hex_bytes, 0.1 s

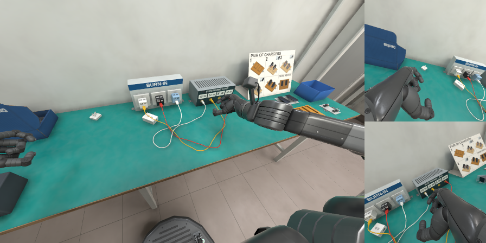R 148 318 405, -71 61 35, 44 0 90, 28, tips 16 17 107, 16 77 108, 6 44 74, -10 40 66, -21 39 59. L -397 310 190, 62 61 49, 62 0 -78, 29, tips 16 -17 107, 16 -77 108, 7 -44 74, -10 -40 66, -21 -40 60. Base. Head -19 39. Camera 500, 3 71 70, 100 -4 0

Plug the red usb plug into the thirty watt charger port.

800800800800800800B40800800800800800800800800800800800800800800800800800800800800800B40800800800800800800800800800800800800800800800800800800800800
